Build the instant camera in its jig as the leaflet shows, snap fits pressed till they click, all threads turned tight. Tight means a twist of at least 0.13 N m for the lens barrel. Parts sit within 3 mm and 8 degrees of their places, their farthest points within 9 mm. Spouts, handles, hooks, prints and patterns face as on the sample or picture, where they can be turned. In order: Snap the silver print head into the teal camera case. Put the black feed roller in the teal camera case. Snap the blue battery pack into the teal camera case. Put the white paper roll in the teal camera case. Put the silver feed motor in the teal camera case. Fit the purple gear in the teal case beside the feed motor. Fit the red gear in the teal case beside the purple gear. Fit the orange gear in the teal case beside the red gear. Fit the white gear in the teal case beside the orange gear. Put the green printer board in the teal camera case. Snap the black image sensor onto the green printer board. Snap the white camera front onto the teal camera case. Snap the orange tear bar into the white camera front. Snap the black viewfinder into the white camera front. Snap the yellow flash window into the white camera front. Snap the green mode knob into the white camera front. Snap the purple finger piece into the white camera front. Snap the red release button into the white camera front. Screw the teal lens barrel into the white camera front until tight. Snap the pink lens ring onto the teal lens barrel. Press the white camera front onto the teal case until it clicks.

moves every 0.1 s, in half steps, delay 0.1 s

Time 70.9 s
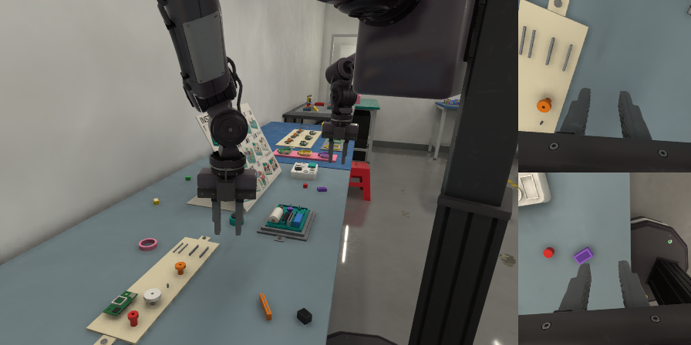C518 R570576504500600500596500470030e623472542 L485583388500600500600500501031e491472324

L441500418499486502500
L442500416499486502500
L441500415500484500500
L442500416500484500500
L444500420500488500500
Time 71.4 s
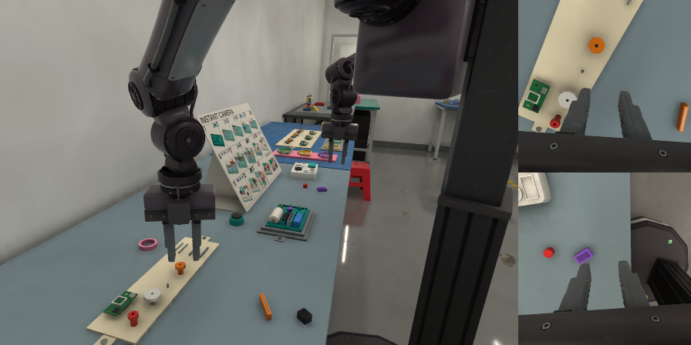C518 R570576504500600500596500470030e623472542 L470584367500600500599500514031e502470315

L447500425499492502500
L456508440499494502500
L470518457
L486522476
L496518492
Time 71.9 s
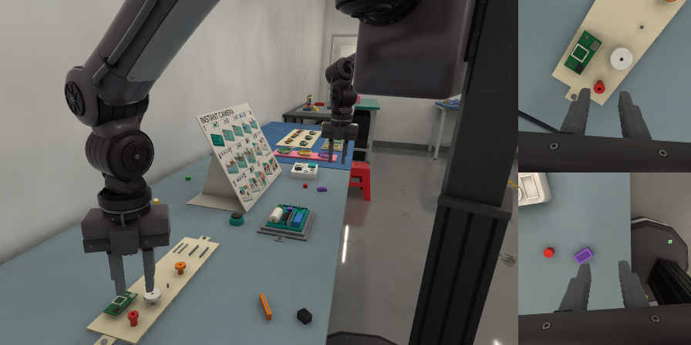C518 R569576504500600500596500470030e623472542 L457587348500600500598500522031e503470315

L501508498
hold
L503498500
hold
hold
hold
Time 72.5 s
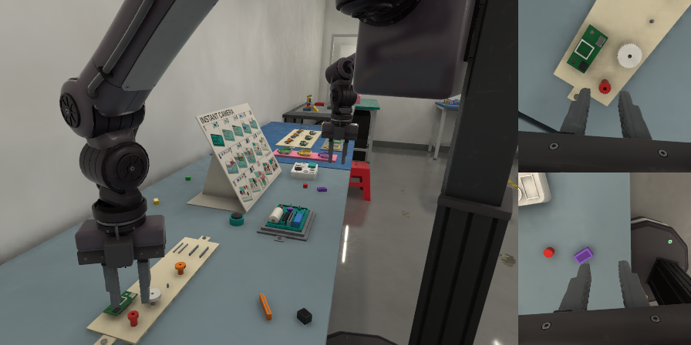C518 R570576504500600500596500470030e623472542 L456589348500600500598500521031e502470315

L503498503
hold
L503498503
hold
hold
L503508500
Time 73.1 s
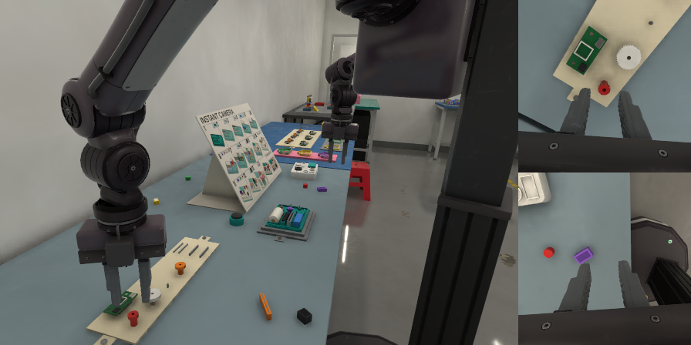C518 R570576504500600500596500470030e623472542 L456589348500600500598500521031e502470315

L503518497
L503526497
L501526498
L501520498
L503512500
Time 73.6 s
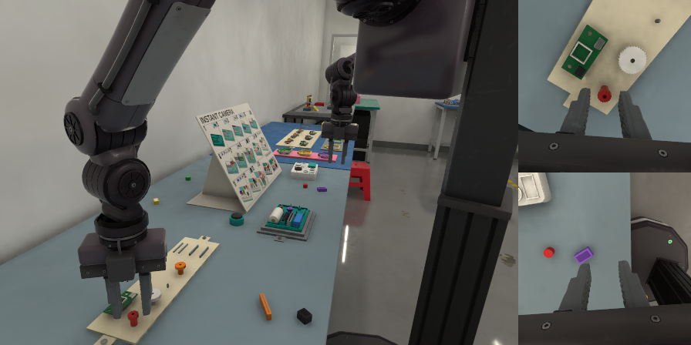C518 R569576504500600500596500470030e623472542 L456595348500600500598500521031e499471317

hold
hold
L500498500500500500469
hold
hold
L503498500
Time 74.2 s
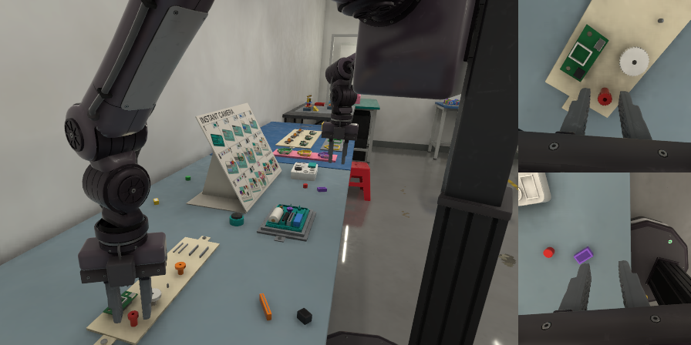C518 R570576504500600500596500470030e623472542 L456596348500600500598500521031e497471318

hold
hold
L503496500
L503484500
L503470503
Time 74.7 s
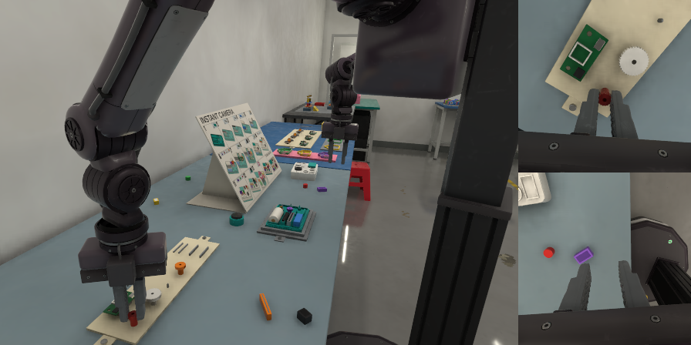C518 R569576504500600500596500470030e623472542 L456595348500600500598500521012e498471318

L510456510
L519450521500502500500
L529456537500504500500e524498486
L538466552500506500500e515504491
R502500501 L547478565500508500500
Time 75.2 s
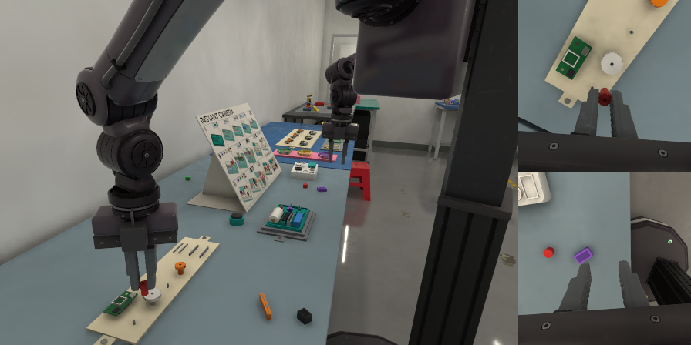C518 R570576504500600500596500470030e623472542 L462584356500600500598500518012e505470313

L556488577500512500500
L562494585500514500500
L565496588500514500500
L567496589500514500500
L565496590501516498500
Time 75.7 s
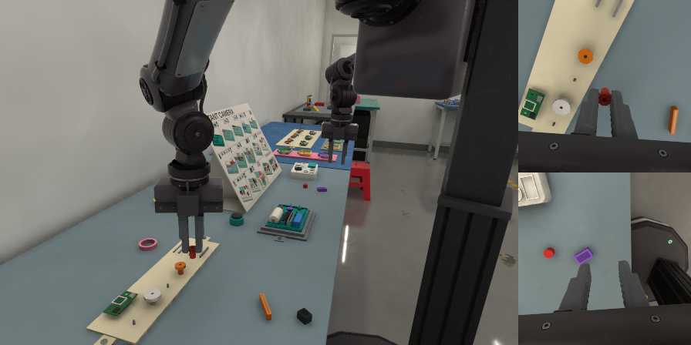C518 R570576504500600500596500470030e623472542 L478582379499600500600501506012e496471319

L564496589501516498500
L565496588500514500500e429514576
L564496589500514500500e425512591
L564494589500514500500
L567496589500514500500
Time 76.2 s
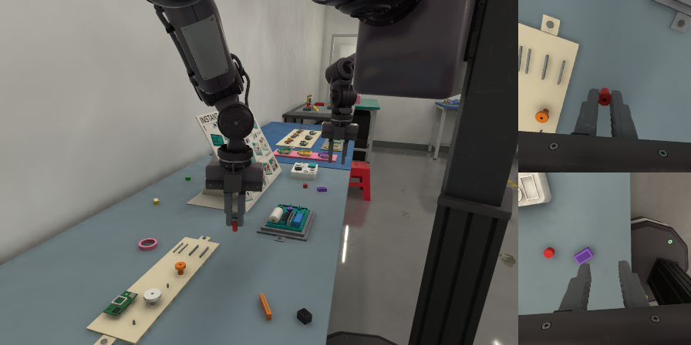C518 R570576504500600500596500470030e623472542 L494581401500600500600500493012e481474335

L565496588500514500500
L565496588500516500500
L565496588501516498500e476520636
L564496589501514498500
L562494588500514500500
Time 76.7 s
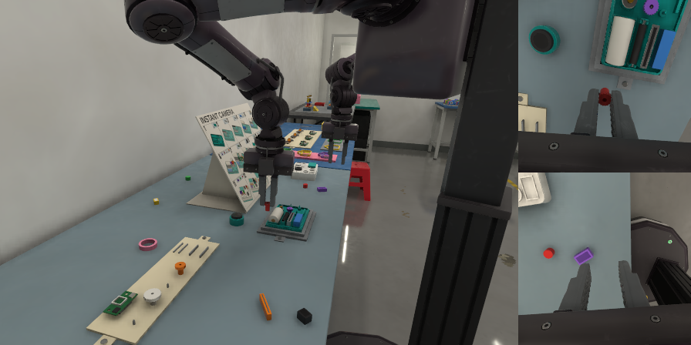C518 R570576504500600500596500470030e623472542 L513580429500600500597500478012e468482377

L565496585500512500500
L560498581502510501500e523506617
L549506564e525492598
L534516546500504500500e524500569
L519520524501502498500e517512532
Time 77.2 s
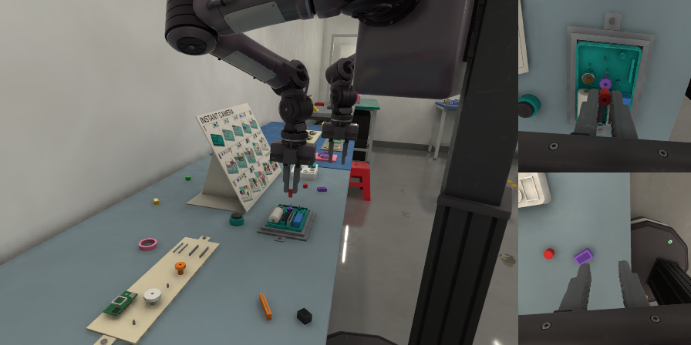C518 R570576504500600500596500470030e623472542 L526581447499600500596501471012e473484403

L506520505
L498510499
L500502497
hold
hold
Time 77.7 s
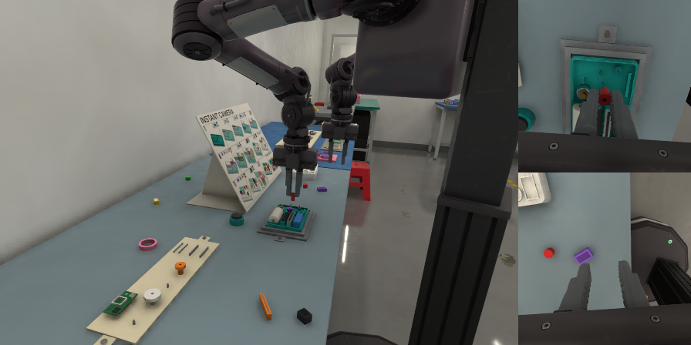C518 R570576504500600500596500470030e623472542 L528584450500600500595500470012e475486407

hold
hold
L499500494
hold
hold
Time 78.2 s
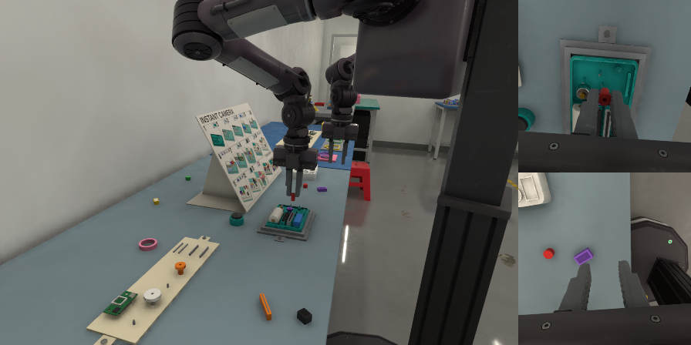C518 R570576504500600500596500470030e623472542 L528584449500600500595500470012e475486407

hold
L498502499499500502500
L496506499
L497510497
L500512497
L500512497
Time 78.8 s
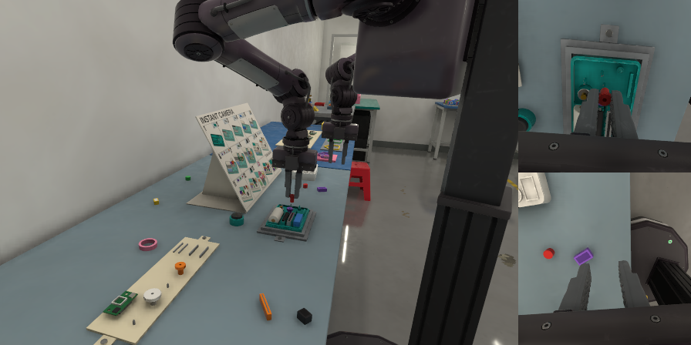C518 R570576504500600500596500470030e623472542 L527586450499600499595500470012e475487408

L499508494
L499506494
L499508494
L498510496
L500512497
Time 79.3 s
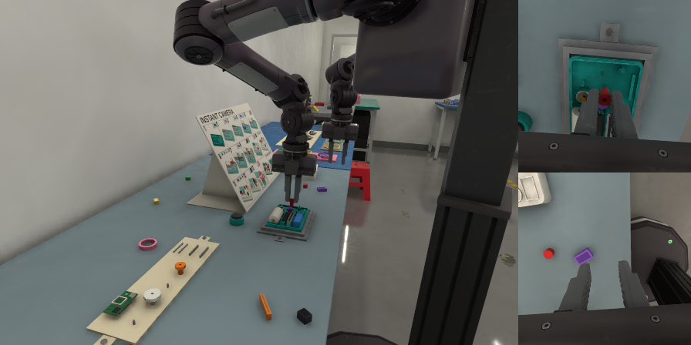C518 R570576504500600500596500470030e623472542 L527589449499600500595500470012e476488407

L501512498
L501512498
L501512498
L500512497
hold
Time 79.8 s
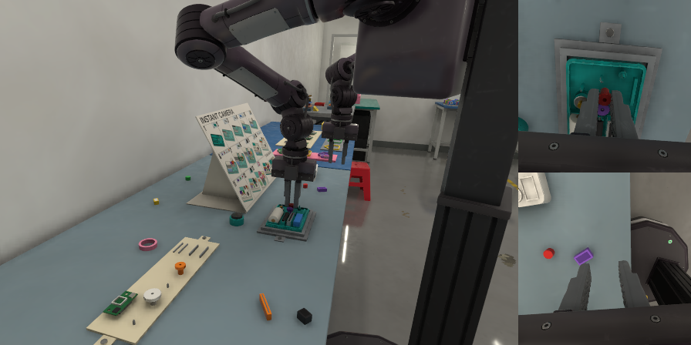C518 R570576504500600500596500470030e623472542 L527592449499600499595500470012e476490407

hold
L501500498
hold
L501500498500500500510
L501500498500500500507
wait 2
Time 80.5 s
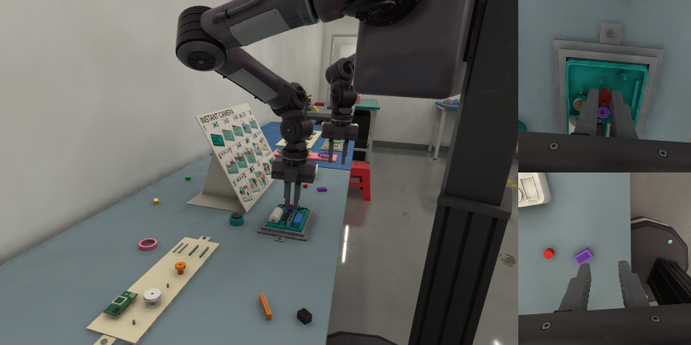C518 R570576504500600500596500470030e623472542 L527593449499600499595500470012e477490408

hold
hold
L500496497
L500484497
L498472496
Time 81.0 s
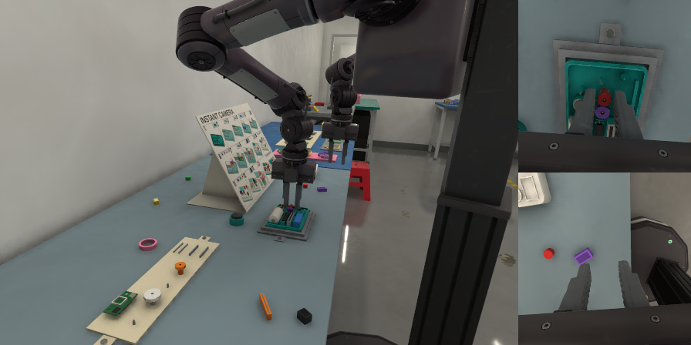C518 R570576504500600500596500470030e623472542 L527593449499600499595500470019e476490407

L492460488
L481454476500500500516
L463466457
L449482440
L438494428
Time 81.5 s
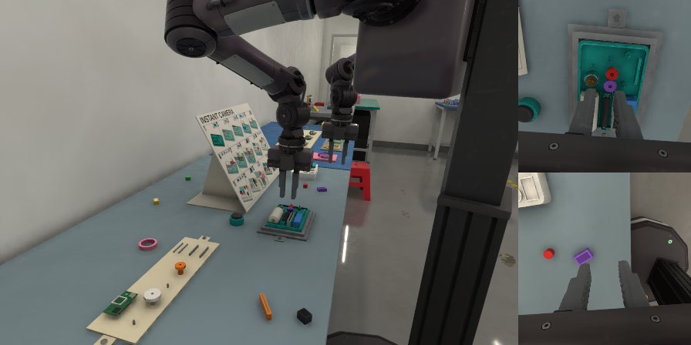C518 R570576504500600500596500470030e623472542 L523584444499600499595500470019e472484400

L431500420
L428500417
L429500416e498468379
L429500416
L430500419500500500500
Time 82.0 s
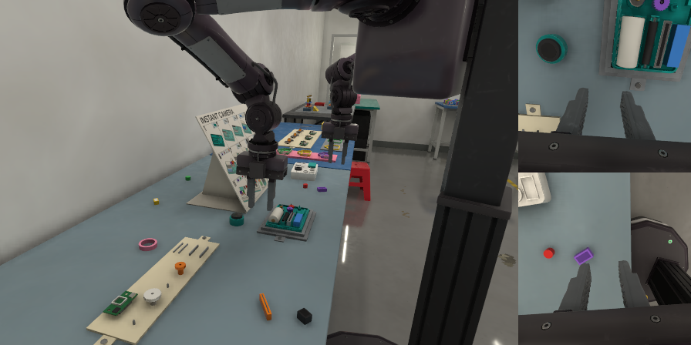C518 R570576504500600500596500470030e623472542 L502583420500600500595500470035e469475363

L428500417e539494377
L427500416e548494389
L428500415500500500500
L430500419
L430500421
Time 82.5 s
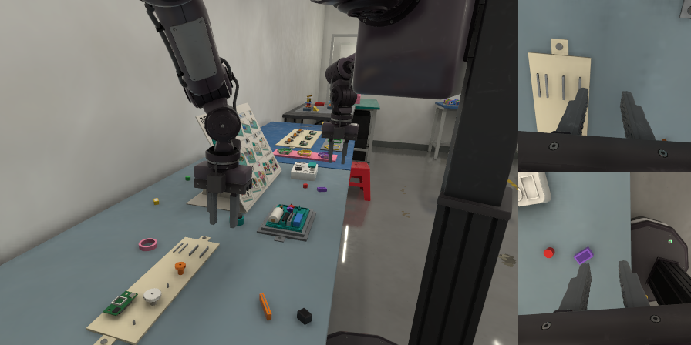C518 R570576504500600500596500470030e623472542 L484583400500600500595500470035e479473338

L433502427
L449510440
L464520455
L481522476
L494518492
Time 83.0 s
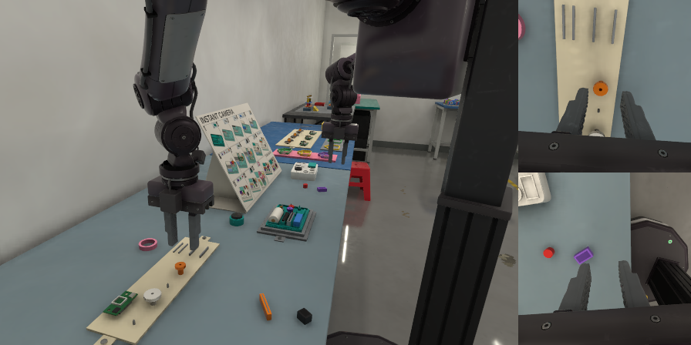C518 R570576504500600500596500470030e623472542 L468586382500600500595500470035e489472326

L501510498
hold
hold
hold
hold
hold
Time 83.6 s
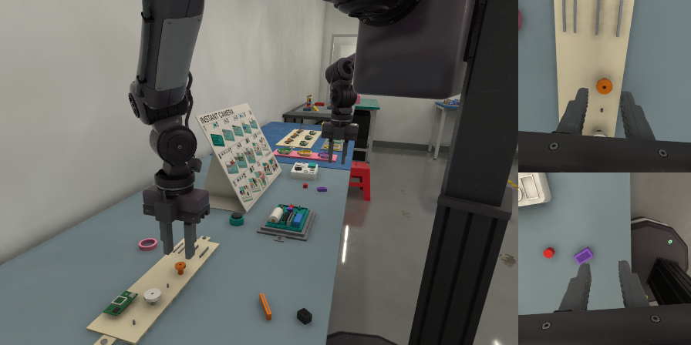C518 R570576504500600500596500470030e623472542 L467589381500600500595500470035e488472327

L502496501
hold
L502498501
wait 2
L503510500
L503520500
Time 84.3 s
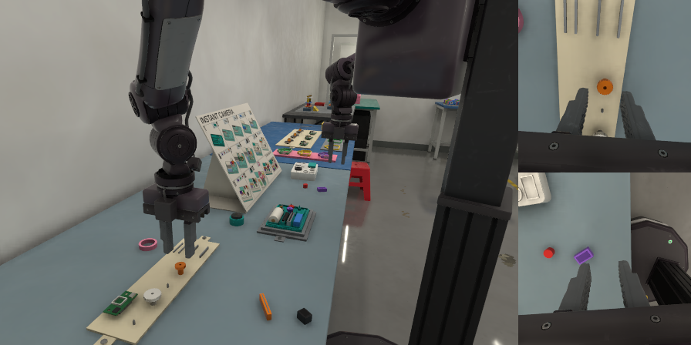C518 R570576504500600500596500470030e623472542 L467589381500600500595500470035e488472327

L501526498
L500528500
L503522500
L503512500
hold
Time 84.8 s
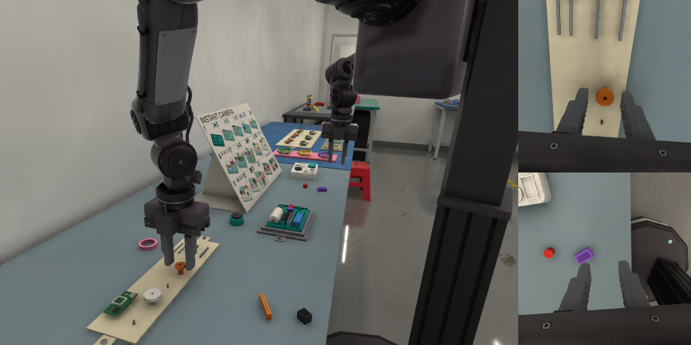C518 R569576504500600500596500470030e623472542 L467596381500600500595500470035e485474330

L503500500
L503498500500500500464
hold
hold
hold
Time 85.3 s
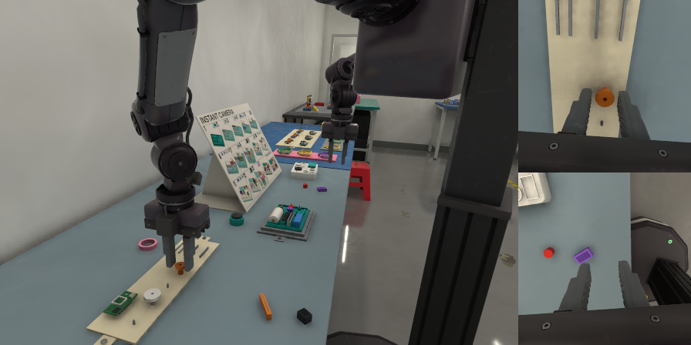C518 R570576504500600500596500470030e623472542 L467596381500600500595500470021e485474330

hold
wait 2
L503486500
L504472501
L509458508
L517450517
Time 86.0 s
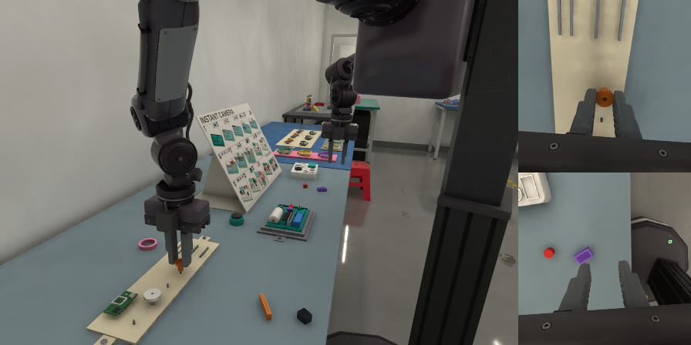C518 R569576504500600500596500470030e623472542 L467593381500600500595500470018e486473329

L527454530
L538466545
L550478559
L559488570
L565494575
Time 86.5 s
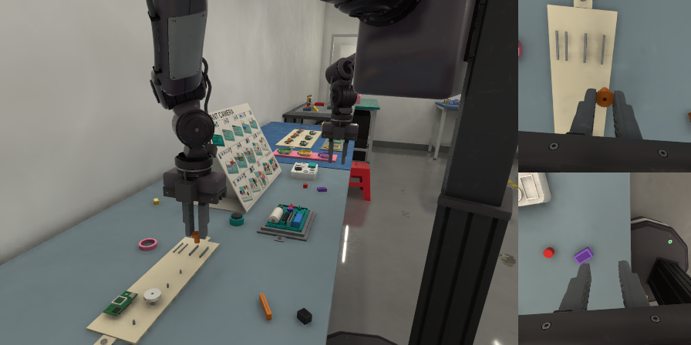C518 R570576504500600500596500470030e623472542 L475583391500600500595500470018e485473330

L570494579
L572494580e450512589
L570496579e455516598
L570496579e462520603
L569494580e471520614
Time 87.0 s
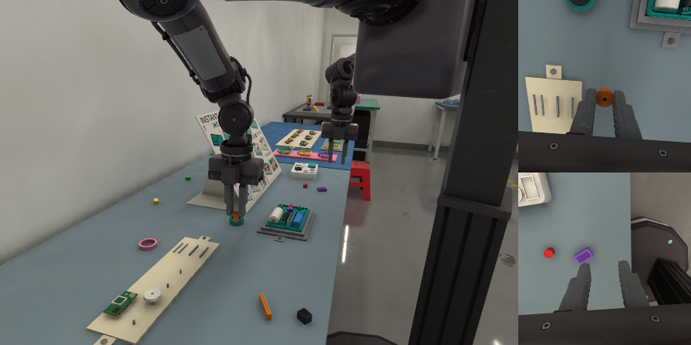C518 R570576504500600500596500470030e623472542 L493581413500600500595500470018e473477352

L569494580e480520618
L570496579e492520620
L570496579e506526619
L569494580e512524611
L567496576e522516609
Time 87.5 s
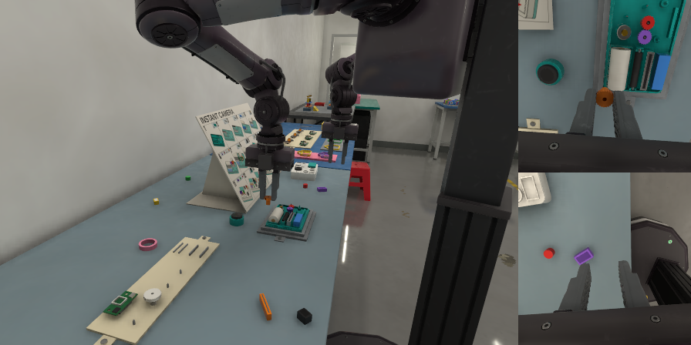C518 R570576504500600500596500470030e623472542 L512580436500600500595500470018e469483384

L562498569e527496608
L551508555e527492587
L535516539
L517520520
L506518505
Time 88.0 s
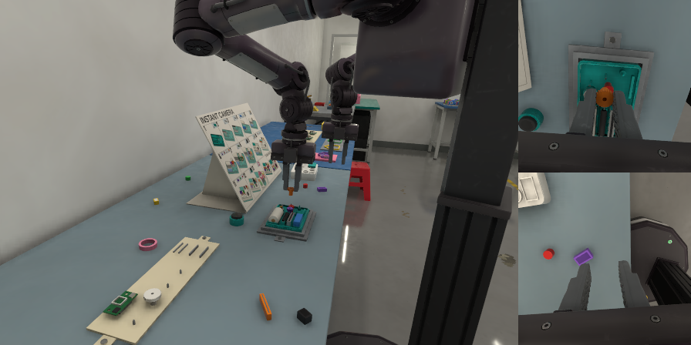C518 R570576504500600500596500470030e623472542 L527582453500600499595500470018e476485410

L501510498
hold
hold
hold
hold
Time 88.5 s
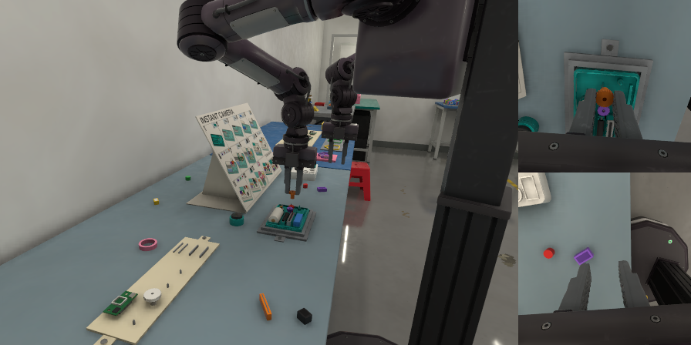C518 R570576504500600500596500470030e623472542 L528585454500600500595500470018e477486411

hold
L499500494
hold
hold
hold
L498502499
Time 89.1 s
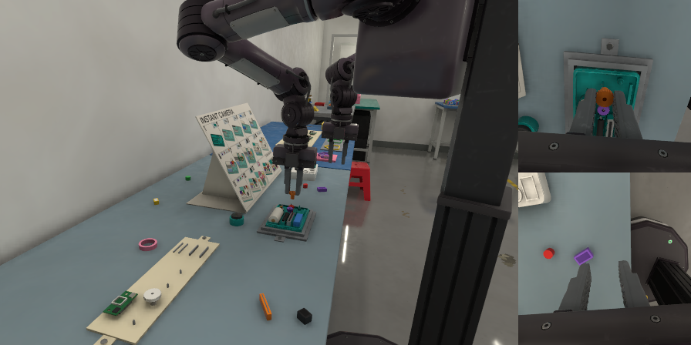C518 R570576504500600500596500470030e623472542 L528585454500600500595500470018e477486410

L496506499
L497510497499500502500
L500512497
L500510497
L498508496
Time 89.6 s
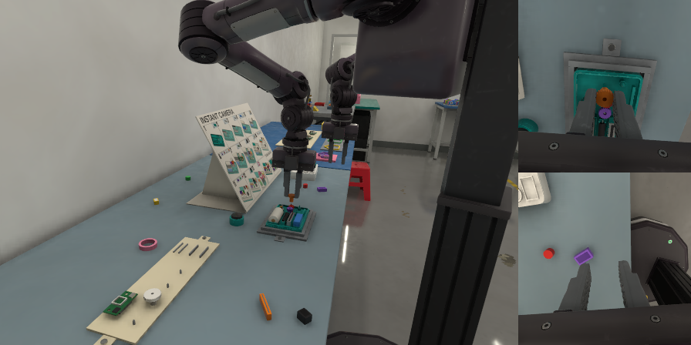C518 R570576504500600500596500470030e623472542 L528587454499600499595500470018e477488411

L498506493
L499506494
L501510496
L500512497
L500514497
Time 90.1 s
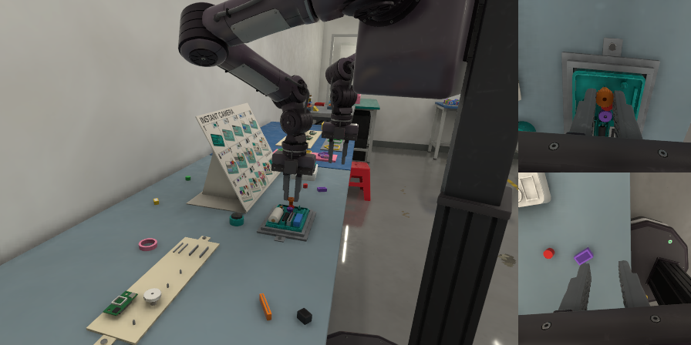C518 R570576504500600500596500470030e623472542 L527590453499600499595500470018e477489410

L500514497
L500512497
L500510497
L500506497
L500502497
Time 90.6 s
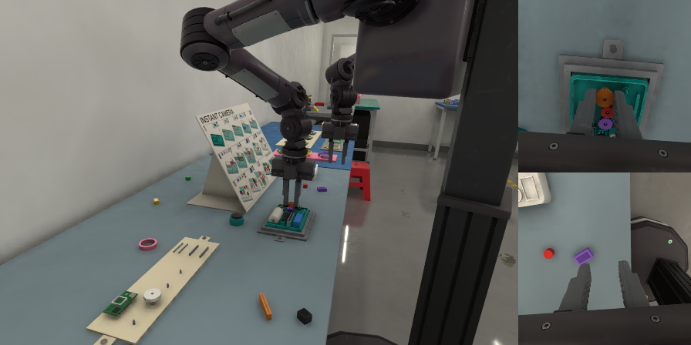C518 R570576504500600500596500470030e623472542 L527593453499600499595500470018e478491410

hold
hold
L500500497
L500500497500500500510
L500498497500500500506
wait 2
L501498498
L501486498
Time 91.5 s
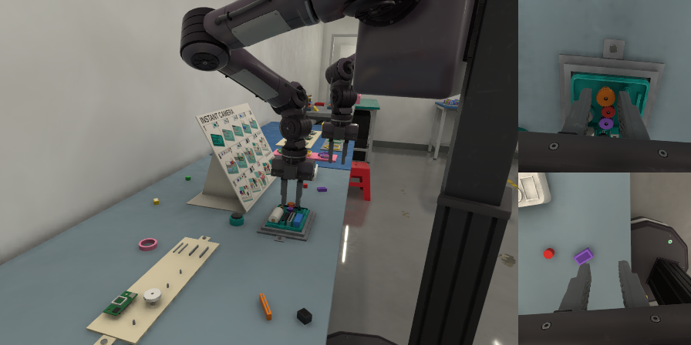C518 R570576504500600500596500470030e623472542 L527593453499600499595500470024e478490410

L500472497
L491460485
L482456472500500500520
L467468452500498500500
L454482433500496500500
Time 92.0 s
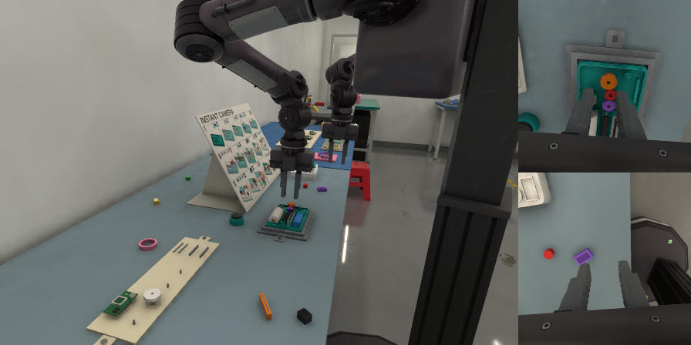C518 R570576504500600500596500470030e623472542 L525585451499600499595500470024e475486407

L445494419501494498500
L440498412501492498500
L437500409500492500500
L437500409500492500500
L439500411500492500500
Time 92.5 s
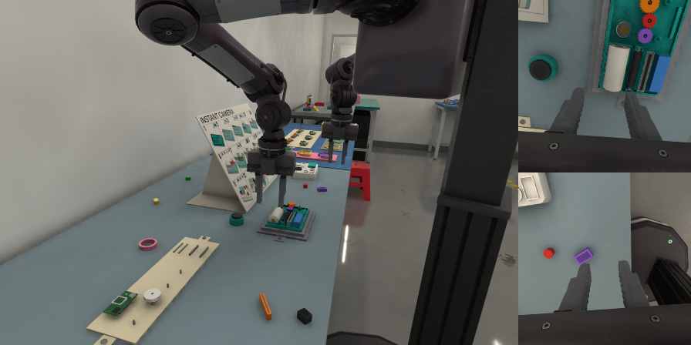C518 R570576504500600500596500470030e623472542 L510583429500600500597500476044e468480379

L437500409500492500500e523472379
L436500411500492500500e534476380
L438502412500492500500e548490382
L439502411500492500500e559494385
L437500409499492502500e559488403
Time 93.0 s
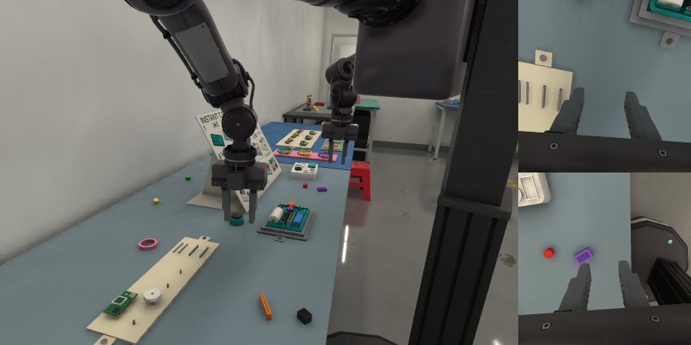C518 R570576504500600500596500470030e623472542 L491583402501600500599499484044e480474337

L437500409499492502500e561488420
L438500412500492500500e559490435
L436500411500492500500
L439500411500492500500
L441500415499492502500
